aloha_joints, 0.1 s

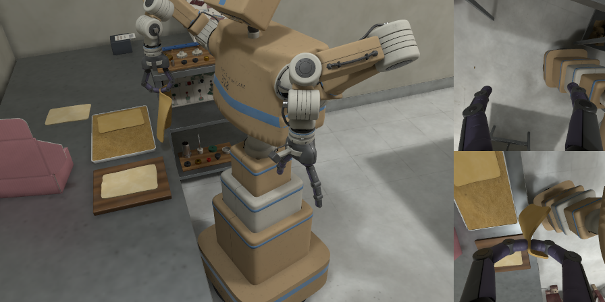R joints 144 26 -108 123 -68 41 36, 298 -184 229, 1 0 -100, -88 47 0, 0, tips 0 -9 130, 0 7 132. L joints 19 132 -4 132 -71 40 -140, 213 459 216, 0 0 -100, 0 -100 0, 126, tips 0 75 146, 0 -74 147. Torso joints 450. Base. Camera 732 1024 904, -39 -69 -60, -85 53 -6
[0.328, 2.312, -0.071, 2.296, -1.238, 0.697, -2.437, 1.00, 0.000, 0.075, 0.146, 0.000, -0.074, 0.147, 2.516, 0.458, -1.893, 2.151, -1.189, 0.722, 0.623, 0.00, 0.000, -0.009, 0.130, 0.000, 0.007, 0.132, 0.450, 0.000, 0.000, 0.000]

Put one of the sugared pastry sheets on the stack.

[0.331, 2.312, -0.073, 2.297, -1.239, 0.698, -2.437, 1.00, 0.000, 0.075, 0.146, 0.000, -0.074, 0.147, 2.457, 0.406, -1.815, 2.116, -1.129, 0.791, 0.824, 0.00, 0.000, -0.002, 0.126, 0.000, -0.005, 0.124, 0.450, 0.000, 0.000, 0.000]
